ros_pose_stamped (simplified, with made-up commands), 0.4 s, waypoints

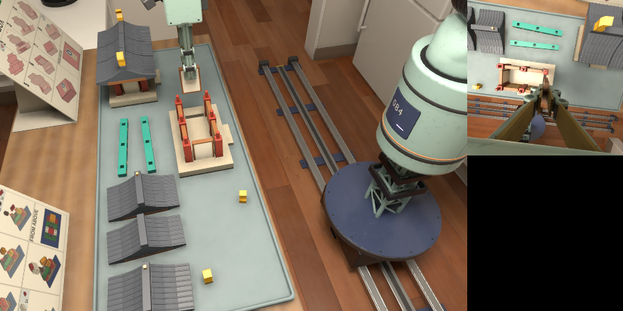R 754 -143 200, -1 -1 -100, -2 -100 1, 11. Camera 820 652 771, -15 -63 -76, -97 23 0
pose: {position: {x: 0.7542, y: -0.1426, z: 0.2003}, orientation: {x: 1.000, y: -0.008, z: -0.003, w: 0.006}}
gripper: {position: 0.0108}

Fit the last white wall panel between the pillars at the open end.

pose: {position: {x: 0.7546, y: -0.1402, z: 0.1249}, orientation: {x: 1.000, y: -0.003, z: 0.001, w: 0.000}}
gripper: {position: 0.0000}
